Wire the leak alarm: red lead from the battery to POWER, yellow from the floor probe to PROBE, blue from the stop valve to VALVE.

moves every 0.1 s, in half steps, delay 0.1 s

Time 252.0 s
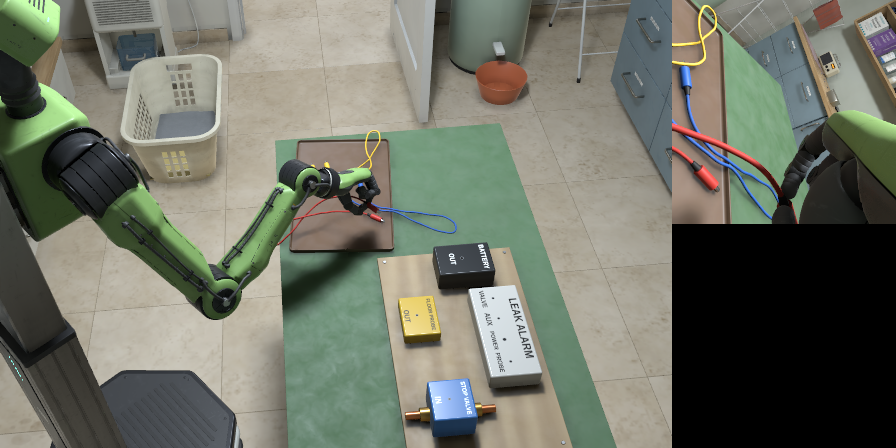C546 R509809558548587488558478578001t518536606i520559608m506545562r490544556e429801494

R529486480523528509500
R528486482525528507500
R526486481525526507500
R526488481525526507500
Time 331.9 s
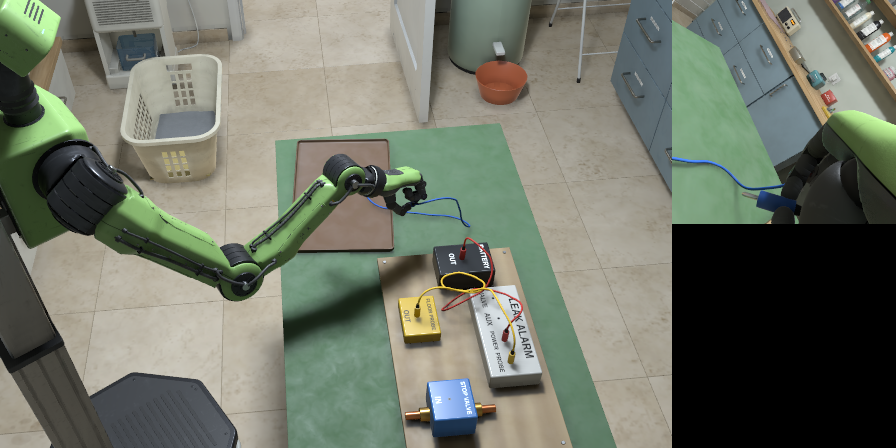C546 R533800547543589488572474564001t518535606i519556607m507545562r490543555e441791498

R542486447470488479500
R544486447470490479500
R545488443469490481500t501510495
R547490442469490481500
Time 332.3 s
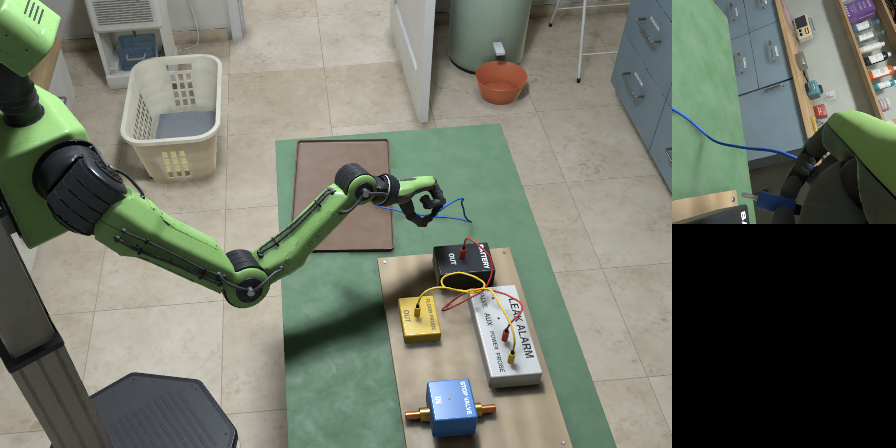C546 R543796535558577473562480575001t518535606i519556608m507545562r490543556e445788492

R549494440469492481500t501511494i501490494
R553494438467492481500
R556500432467492481500t501512493i502489493
R560506427467494483500t501509495i502491495
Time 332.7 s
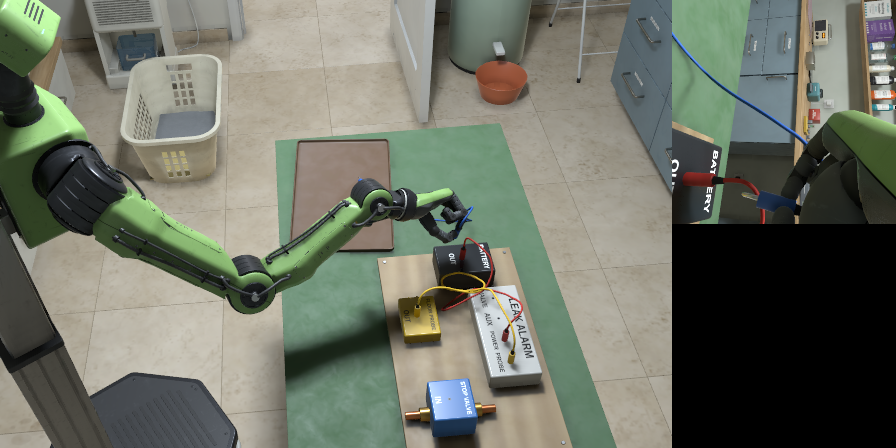C546 R555794521570560461555491583001t518535606i519556607m507545562r490543556e448785485

R560516429473496486500t501512494i502488494
R556526434483500489500
R542536447491502493500t502514492i502487492
R531542460t502517490i503484490
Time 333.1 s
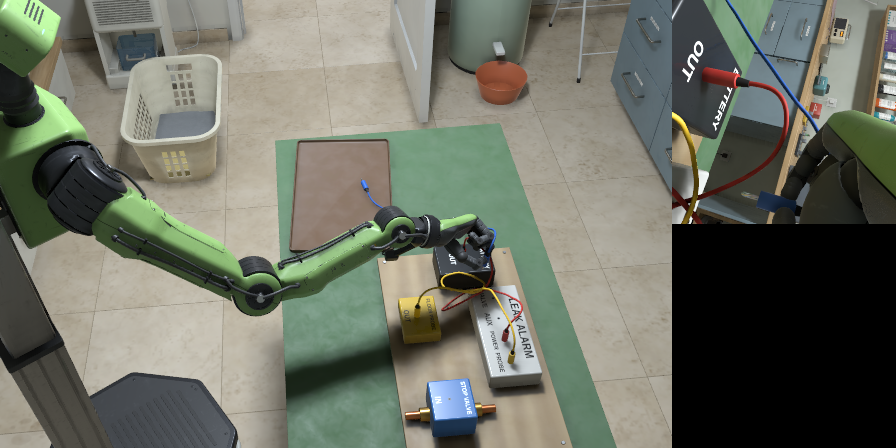C546 R568798506575546453553500585001t517535606i519556608m507545562r490543556e452781481

R518544477t503518490
R509538489t502513493i502487493r500500499
R502526496t501511495i501490495
Ri501489494
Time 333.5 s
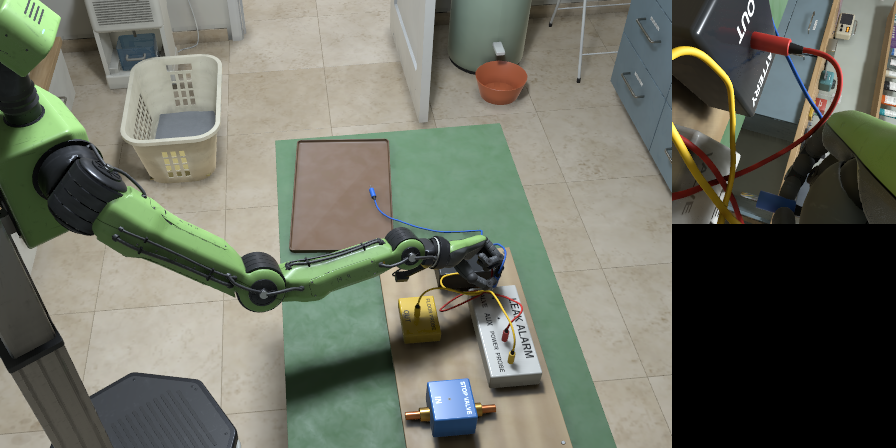C546 R572807501575545452553501585001t517535606i519556608m507545562r490543555e454779481

R498502502
Rr500500501
hold
hold
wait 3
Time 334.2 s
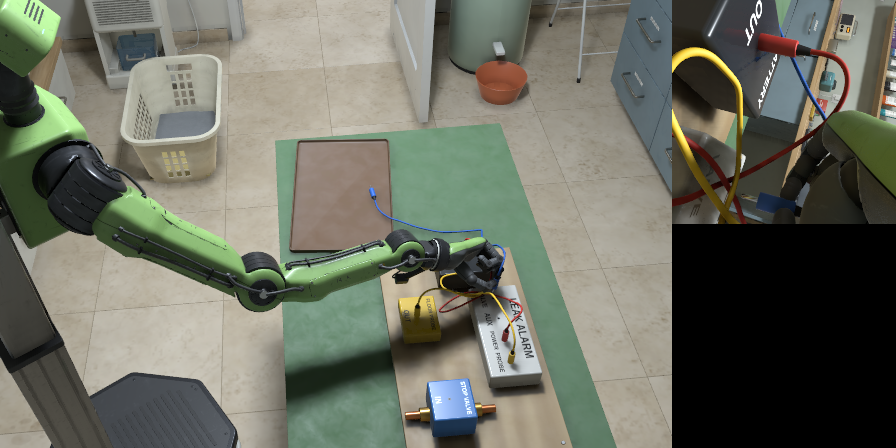C546 R572808501575545453553501585001t517535607i519556608m507545562r490543556e454779481

R502510502500498500500
R504518504500498498500
R504518504
R502514502500498498500
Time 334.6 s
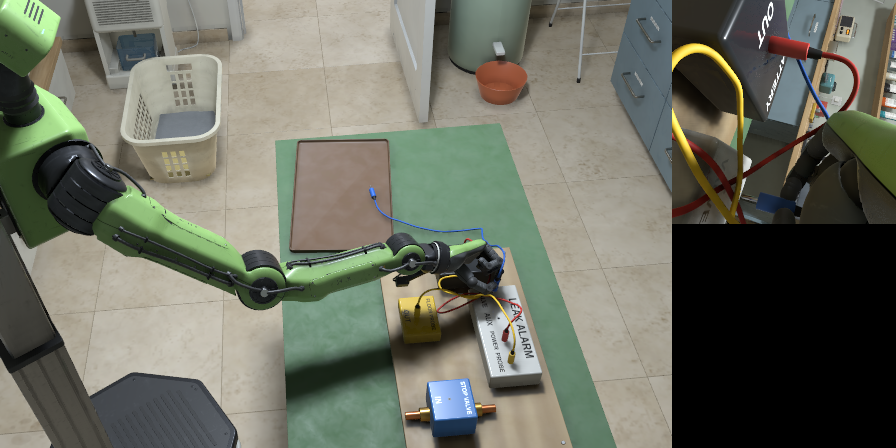C546 R572810502576545453552500585001t517535607i519556608m507545562r490543556e454779482

R500510500
R500508500
R500508500
R500508500
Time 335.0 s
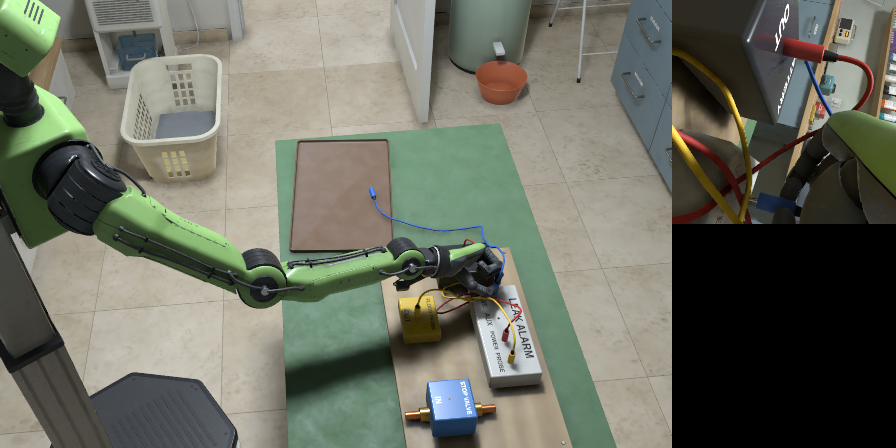C546 R572813502577545454551500586001t517535607i519556608m507545562r490543556e455778483

R500506500
R498506500
R496506500500500500500
R494510498
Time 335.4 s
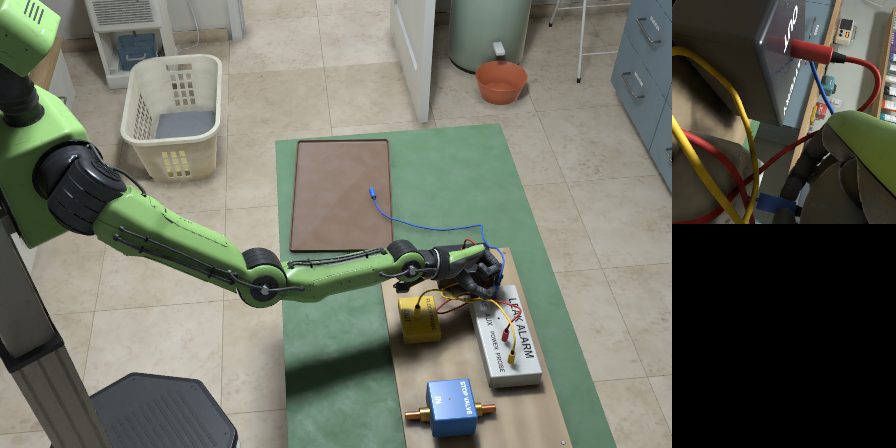C546 R572814502577544454551500586001t517535607i519556608m507545562r490543556e455778483

Rt502512493i502488493
Rt503515492i503486492
Rt503517490i503484489
Rt503519489i502482488
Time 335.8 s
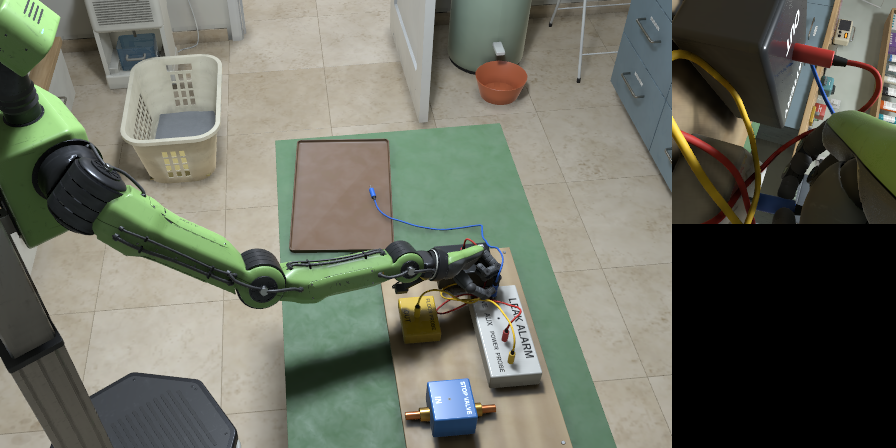C546 R572814502577544455551499586001t517535606i520556609m507545562r490543556e454779483

Rt504521487i504481486
Rt504522485i505479484
hold
R498508496
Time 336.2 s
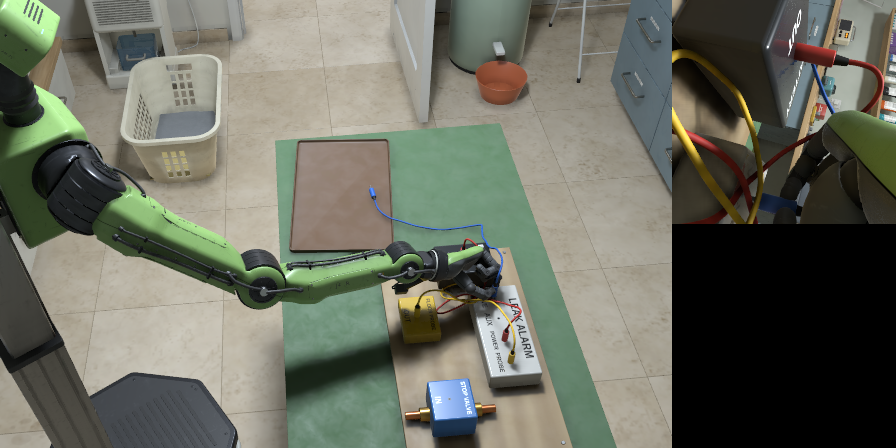C546 R572815502577544454551500586000t516535606i519556609m507545562r490543556e454779483

R498510496
R498516496
R498522496
R500526496
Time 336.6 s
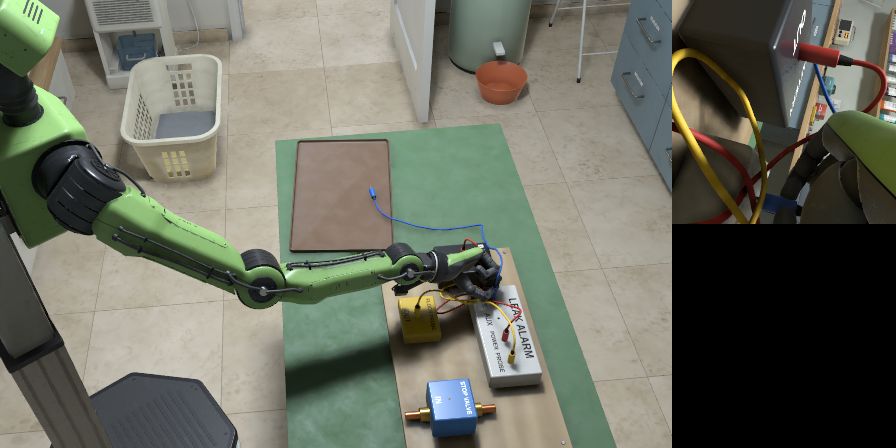C546 R572816501577544455551499586000t516536606i518556609m507545562r490543556e454779483

R498528496500500502500
R498526496
hold
R500524496498500504500
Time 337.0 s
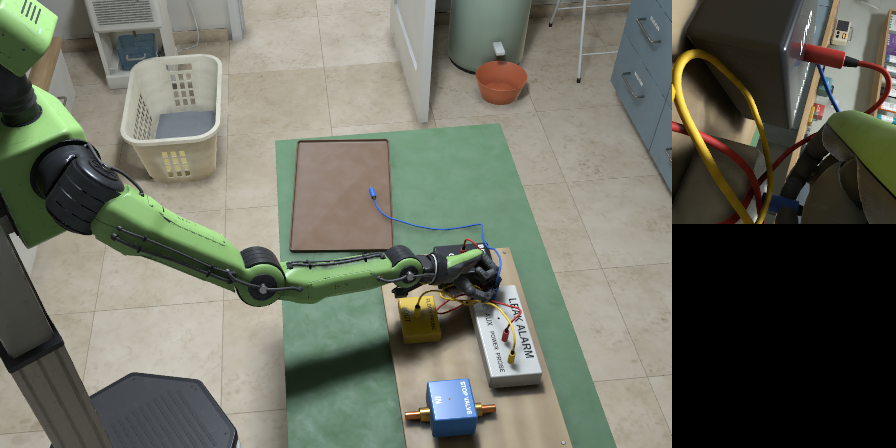C546 R572816501578544455551498586000t515536606i518556609m507545562r490543556e455778484

hold
hold
R497520494
R497518494
R497522494
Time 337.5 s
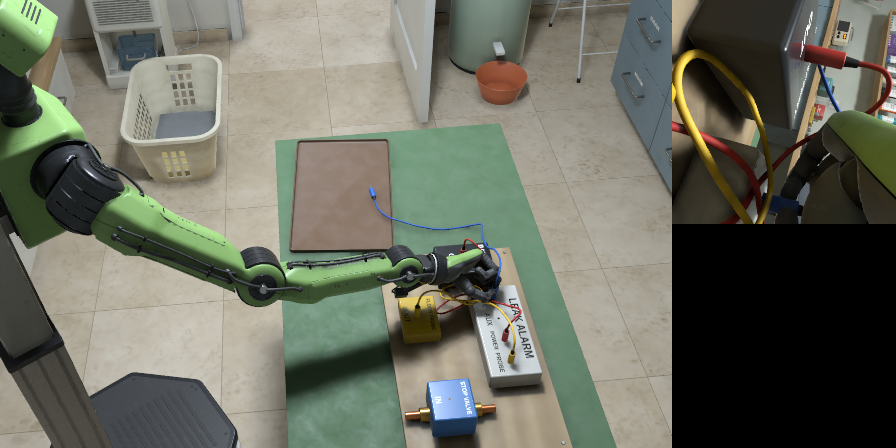C546 R572816501578544455551499586000t515536606i518556609m507545562r490543556e454779484

R497526494
R497528494
hold
hold
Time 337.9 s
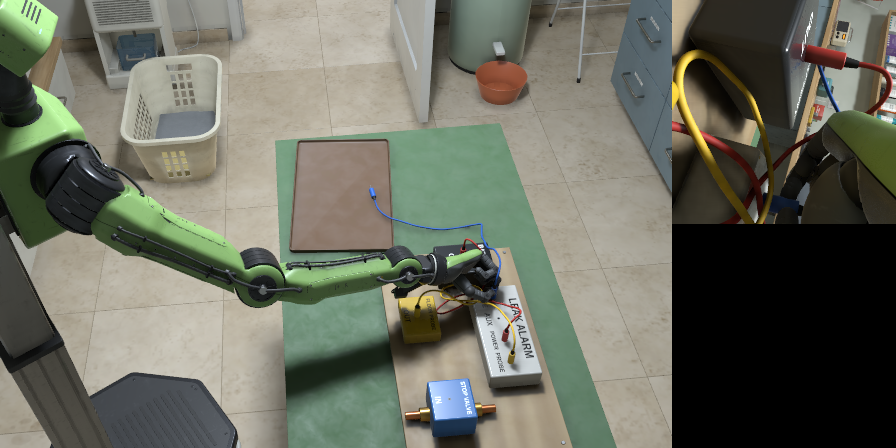C546 R571816501578544455550498586000t515536606i518556609m507545562r490543556e454779484

R497524494
R495520494
R497526494
R497530494
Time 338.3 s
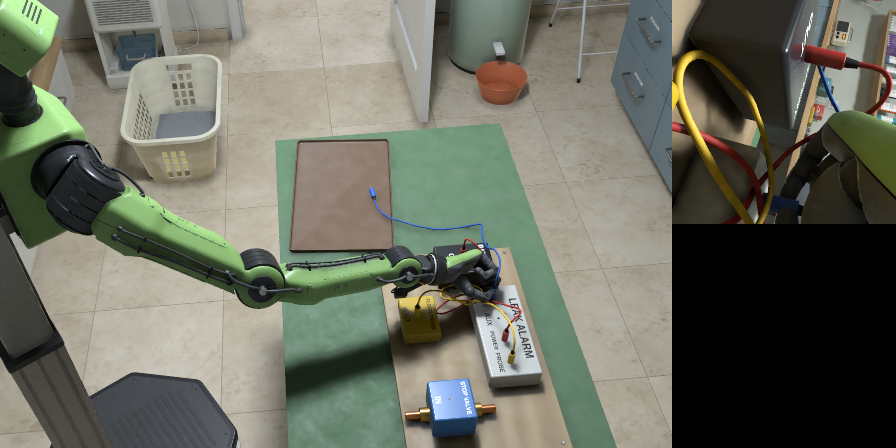C546 R571816501578544455550498586000t515536606i518556609m507545562r490543556e454779483

R495532494498500504500
hold
hold
R497516494
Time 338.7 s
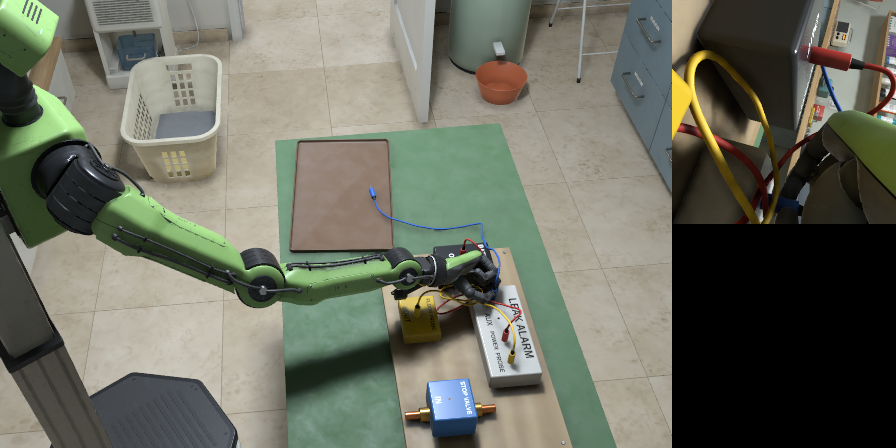C546 R571817501578544456550498586000t515536606i518556609m507545562r490543556e454779483

R497508494
R497500494
R497496494
R497496494
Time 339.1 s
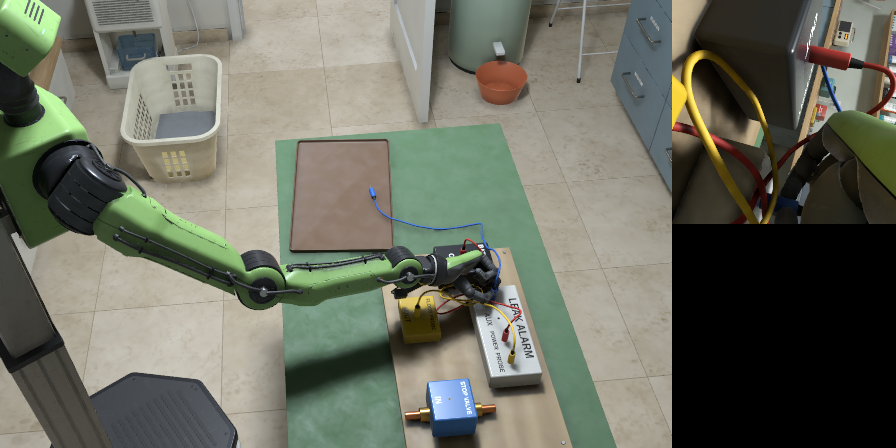C546 R571817501577544455551499586000t516536606i518556609m507545562r490543556e454780483

hold
R496498498500500500500
hold
hold
R496494498
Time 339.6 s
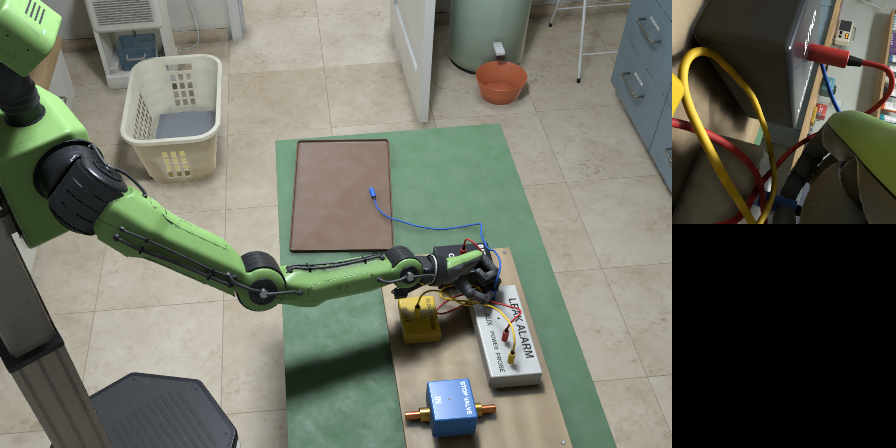C546 R571817501577544455551499586000t517536606i518556609m507545562r490543556e454780482

R496492498
R496492498
hold
hold
R496498498t502520488i504480486m500500501
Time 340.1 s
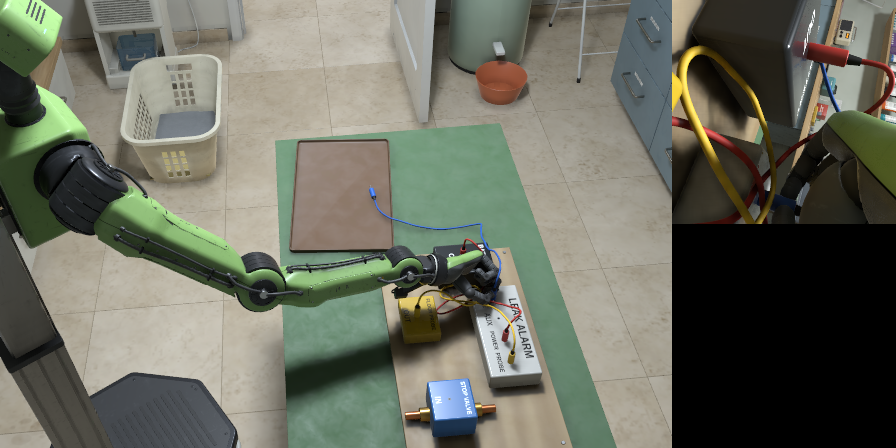C546 R571817501577544455551499586000t518536606i518556609m507545562r490543556e453780482

R496502498t501510494i502491492m500499505r500498504
Rt500498499i500503498m500497508r500499505
Rt499492501i499508499m500499507r500497507
Rt499491503i499508500m500501505r500498507
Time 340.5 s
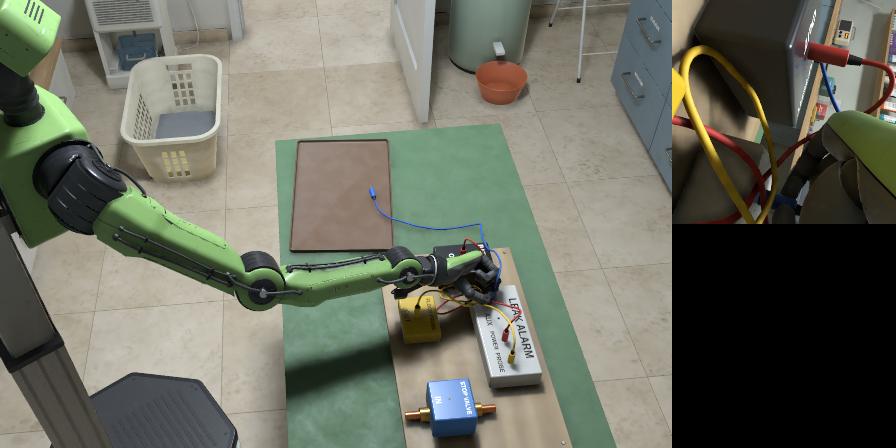C546 R571817501577544455551499586000t518536606i518558608m507544567r490542559e454780482

Rt499492501i499507500m500501505r500499505
Rt500495500i500502500
hold
Ri500498500
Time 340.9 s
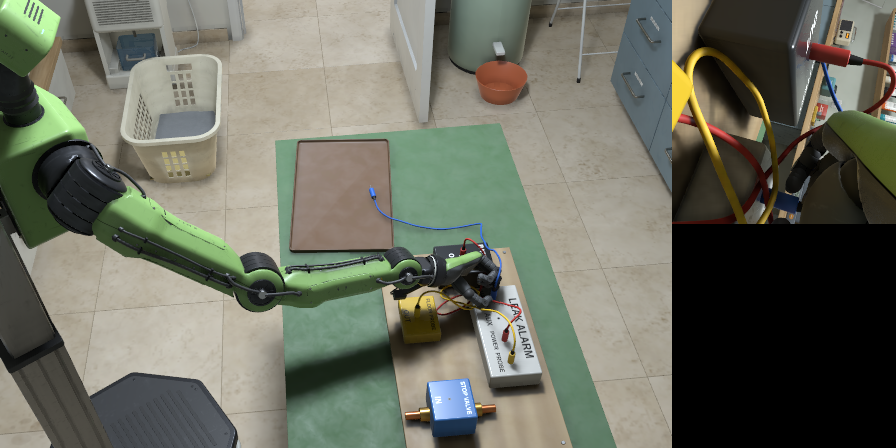C546 R571817500577544455551499586013t517527607i517567608m507544574r490540566e453780482

Rt501500500i500499500
R492494503t501501499
R481484510500498502500
R467476515t500502499
R453472516502498502500t500502500
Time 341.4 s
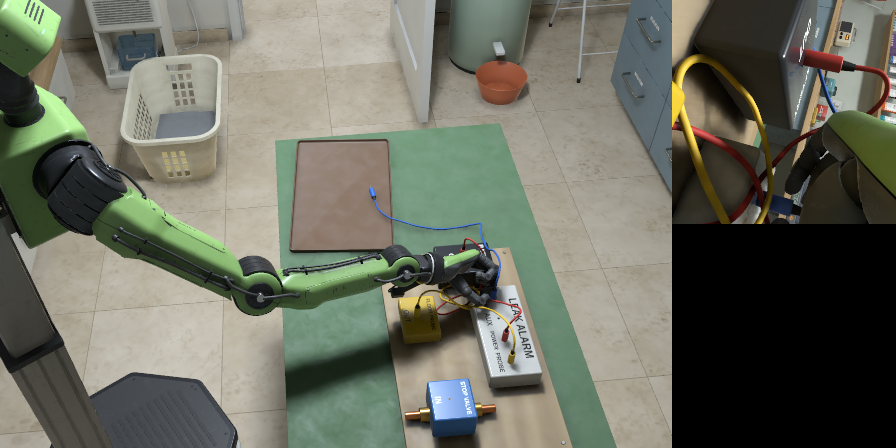C546 R569816501577545455551500586013t518527606i518565608m507544575r490540566e452782481

R437470513502498502500
R423468512500496502500
R421468510506500504500
R429468508515506507500
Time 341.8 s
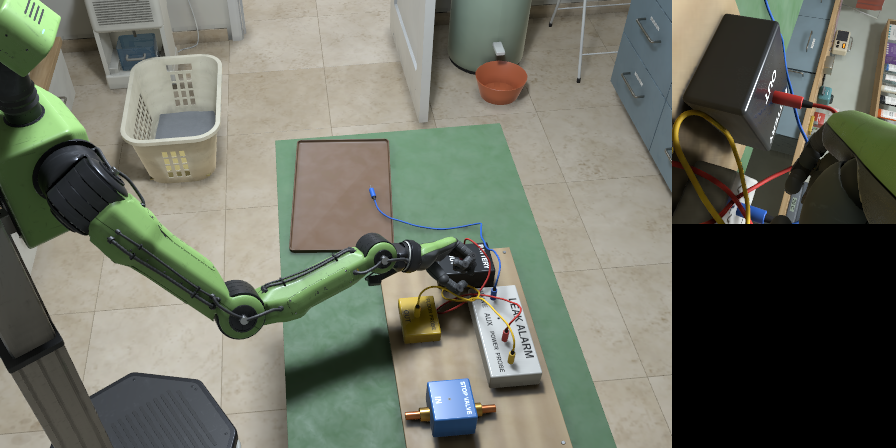C546 R556809505577546457548500587011t518529606i518565608m507544575r490540566e443789471

R441470505523512508500
R456472502527516508500
R470470502527518508500
R476468502527518508500
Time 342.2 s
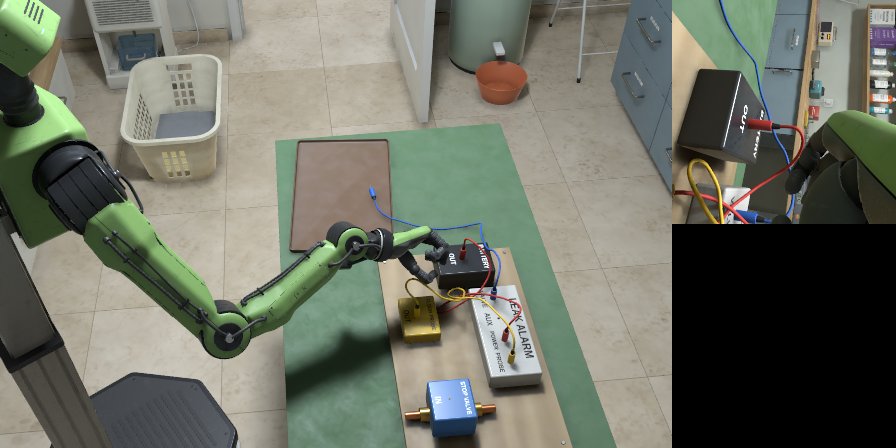C546 R542803506571557460555489583011t518529606i518565608m507544575r490540566e437791464

R484464501530520506500
R490460499530520504500
R498454500528520504500
R504450498526520504500
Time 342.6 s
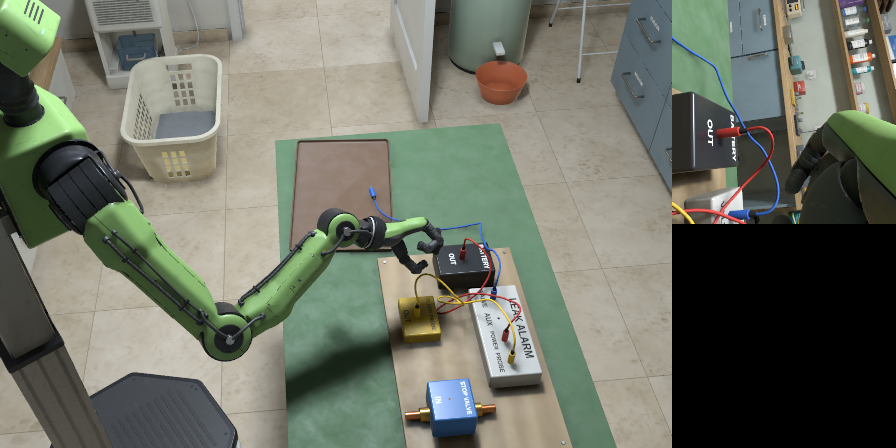C546 R538796506563569464567475570011t518529606i518565608m507544575r490540566e439790462

R512456499520516502500
R520468500512510499500
R518482497506506500500
R508492499502502500500
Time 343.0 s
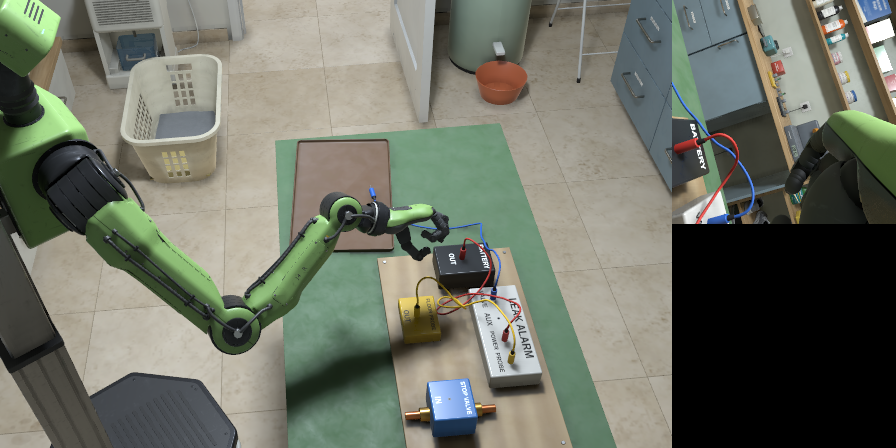C546 R540787506558575468575467557011t518529606i518565608m507544575r490540566e443787464

hold
hold
hold
hold
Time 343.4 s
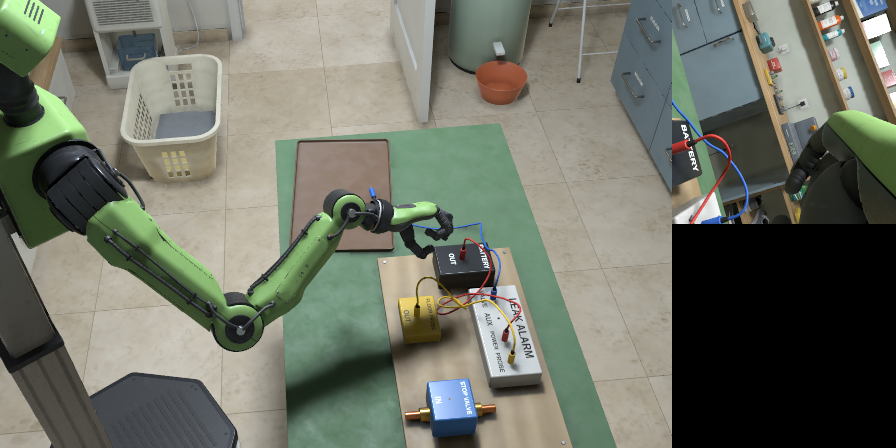C546 R541786506557576468576466556011t518529606i518565608m507544575r490540566e444786464

hold
R500500498
hold
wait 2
B500500494
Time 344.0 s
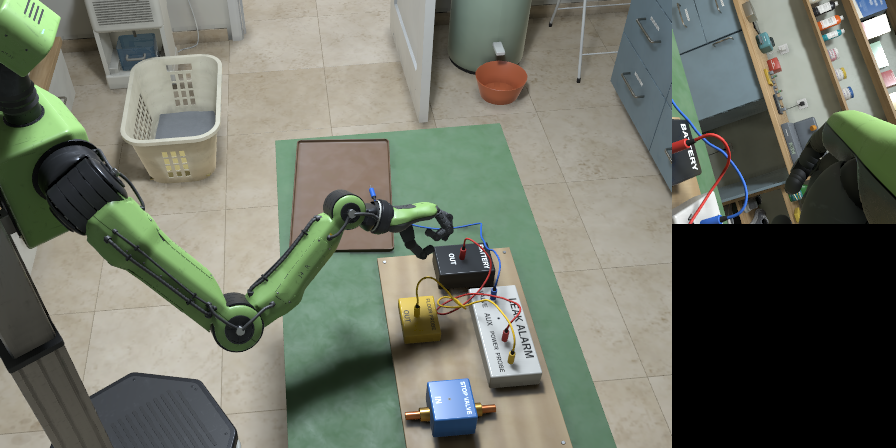C546 R541786506557575468576466556011t518529606i518565608m507544575r490540566e444786464

B502500479
R500500498500500500500 B503500461
B504500451
R500500496 B504500452
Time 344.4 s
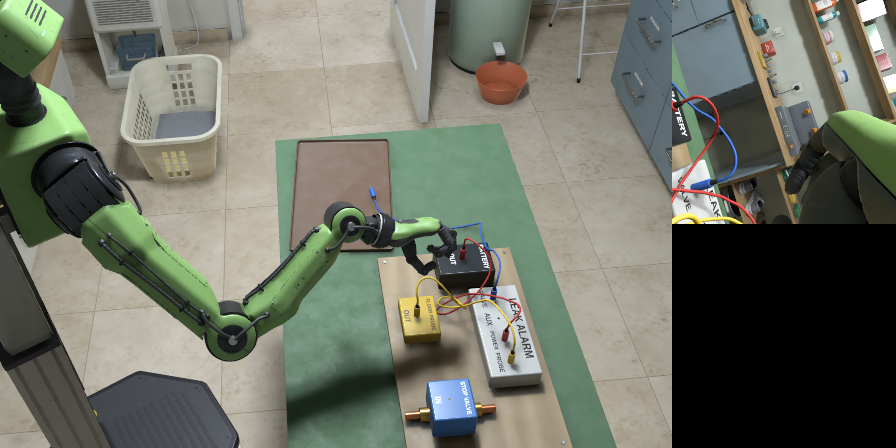C546 R541786491555575463580466550011t518529606i518565608m507544575r490540566e442786459

B503500464
B501500482
R498500506
hold
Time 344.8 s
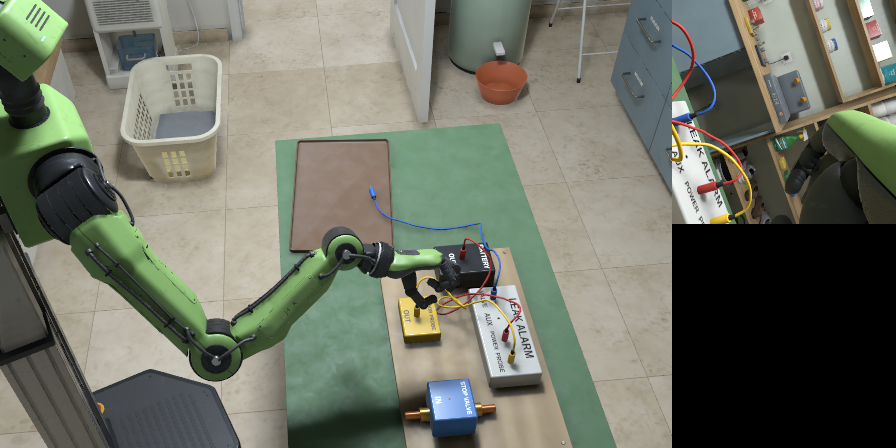C546 R540786474551575459584466543011t518529606i518565608m507544575r490540566e437786449

hold
hold
hold
R500498500
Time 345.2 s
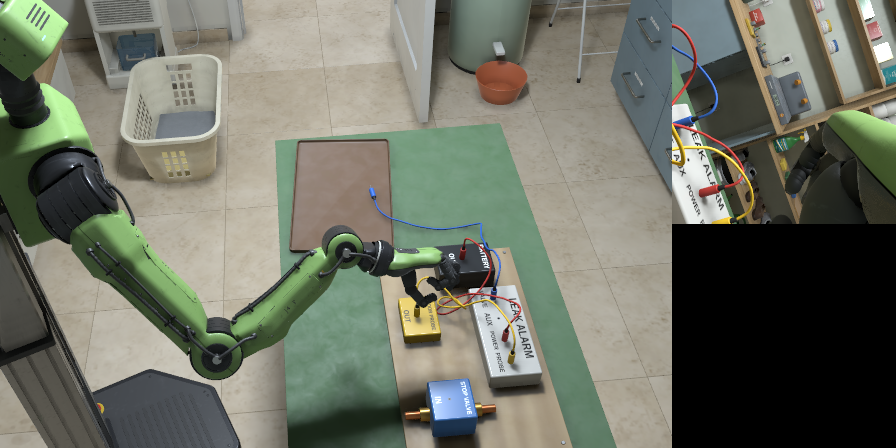C546 R540786475551575459584466543011t518529606i518565608m507544575r490540566e437786450

hold
hold
hold
R496504520506500501500
R490508545510498505500
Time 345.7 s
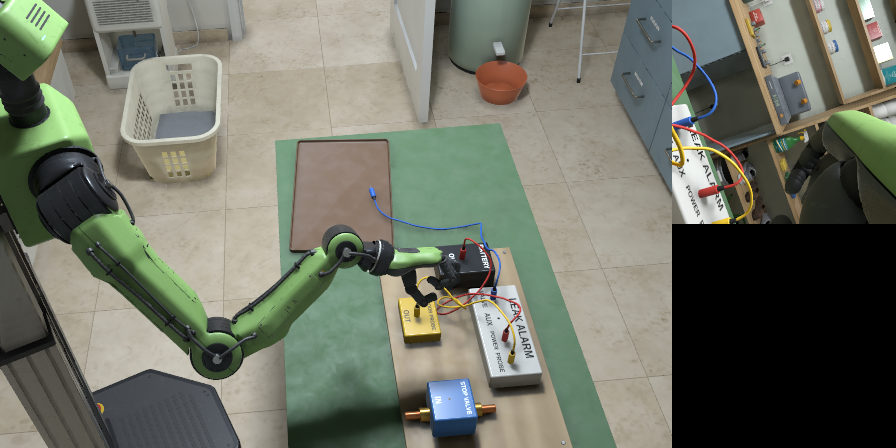C546 R540786475551575459584466543011t518529606i518565608m507544575r490540566e437786450

R485512563515498509500
R482514574521500510500
R479518584525500512500
R477520590529500514500
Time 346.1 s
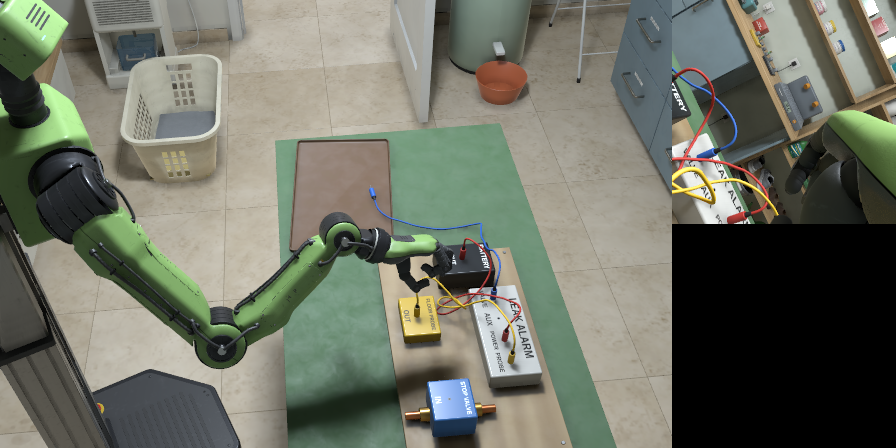C546 R537789488547583469585466540011t518529606i518565608m507544575r490540566e437789459

R478522594531502515500
R478524596531502515500
R478522596532502517500
R478524594532504517500
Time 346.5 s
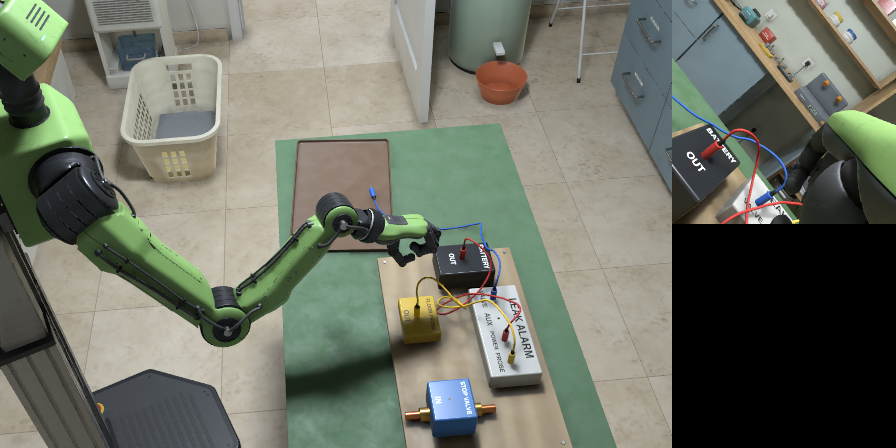C546 R532794509537592488589468531011t518529606i518565608m507544575r490540566e437793474

R480524594530504518500
R478526594530504518500
R478526596528504518500
R478528596528502520500
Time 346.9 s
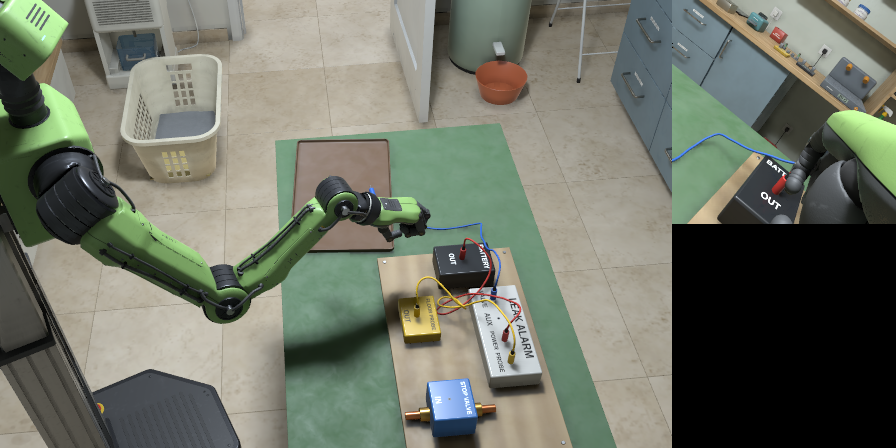C546 R526800530524597509594474522011t518529606i518565608m507544575r490540566e435794488

R476528594526502518500
R476530594524502518500
R478530594522502518500
R478534594519502516500
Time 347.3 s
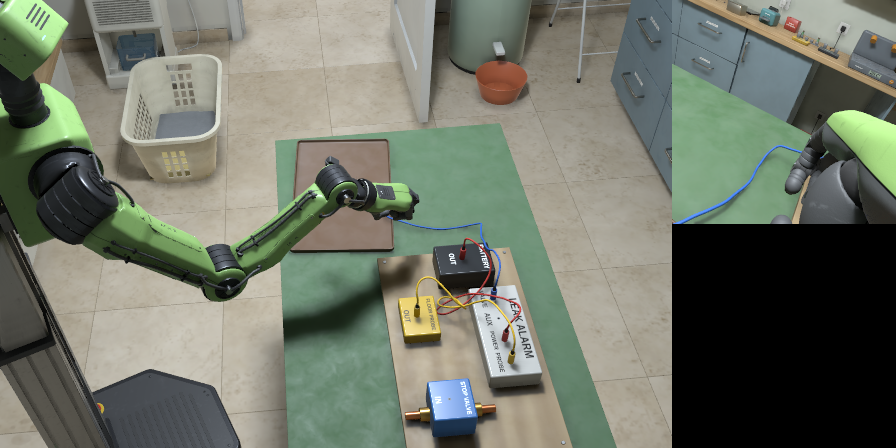C546 R521806551511596528597484516011t518529606i518565608m507544575r490540566e432792501

R478536594519500516500
R478536592517500515500
R479540584515500513500
R482540576511498509500
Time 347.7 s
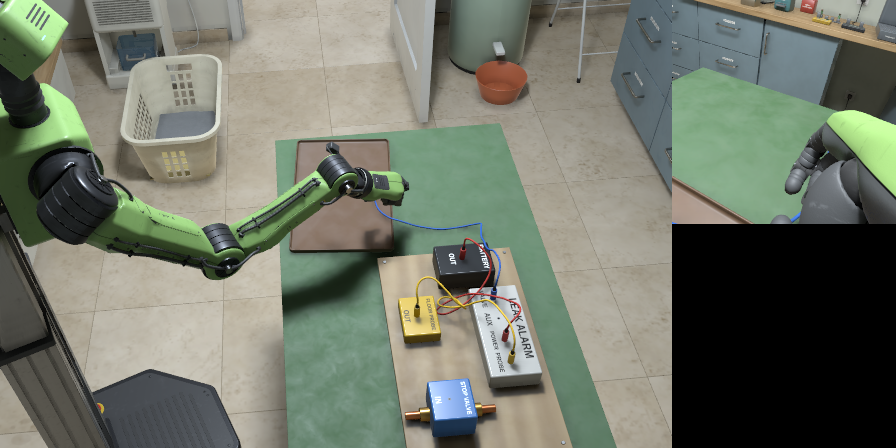C546 R516814572499591541599495514011t518529606i518565608m507544575r490540566e431789512

R485540561509498507500
R488538549506498503500
R491536535
R496532520502498500500
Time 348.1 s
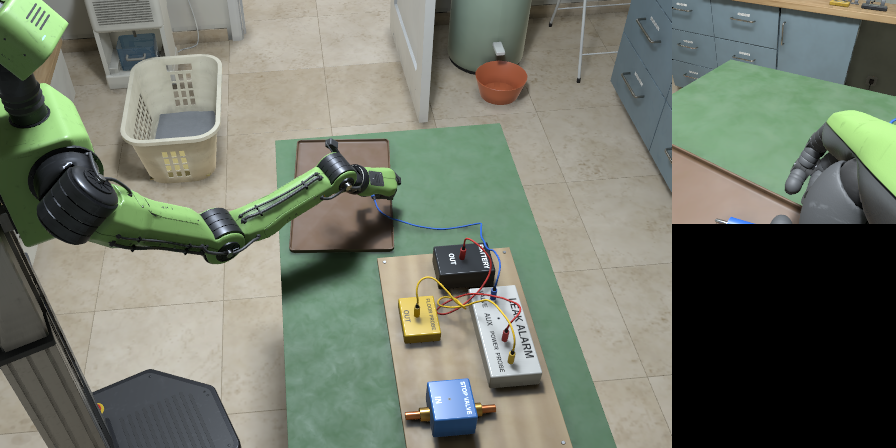C546 R512822586493588547599500515011t518529606i518565608m507544575r490540566e430786518

R497520510
hold
hold
hold
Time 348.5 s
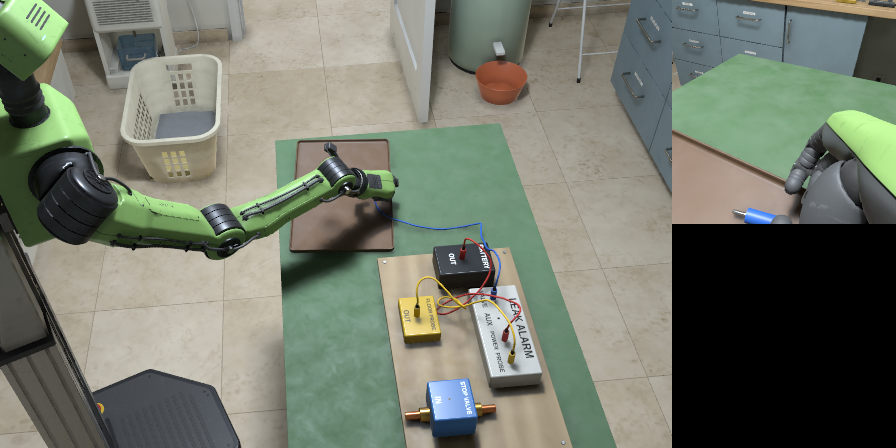C546 R512827589493588547599500516011t518529606i518565608m507544575r490540566e431785519

hold
hold
R499512506
R495522512498498502500
R495528512
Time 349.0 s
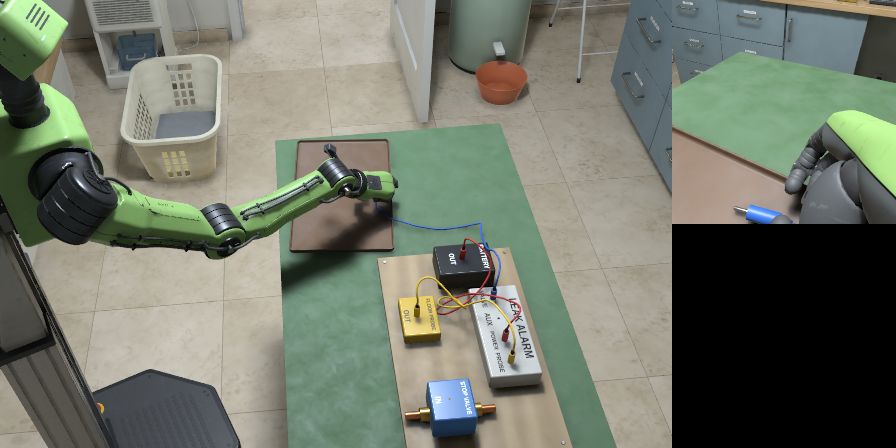C546 R511829590492588547599500517011t518529606i518565608m507544575r490540566e431785519

R497530510
R499526506
R500518502500500498500
R500510498
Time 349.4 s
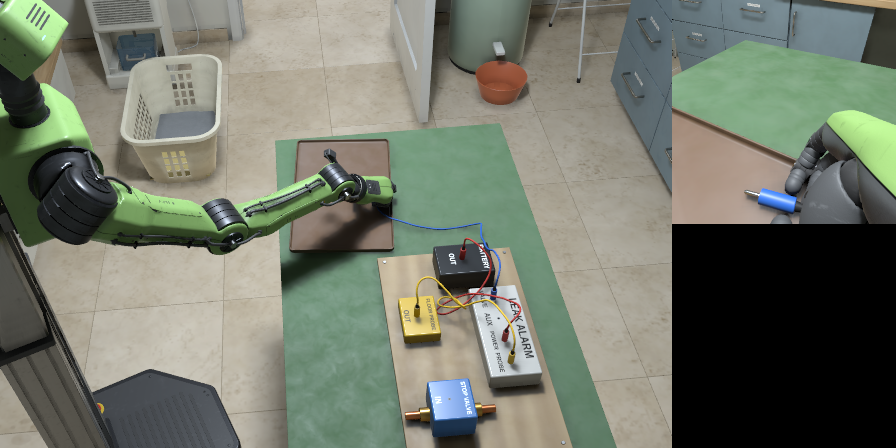C546 R511834592491588547598501517011t518529606i518565608m507544575r490540566e432783521

hold
hold
Rt499503501i500496501
Rt499504500
Ri500495500
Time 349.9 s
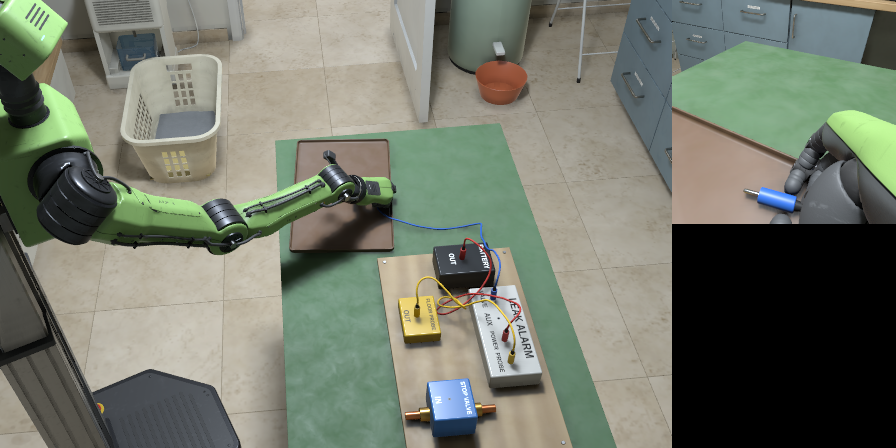C546 R511835592492588547598500517008t518530606i518563608m507544575r490540566e432783521

R498506500t500503500i501495500
Ri501495500
Rt500502500i501495500
Rt500501499i500497498
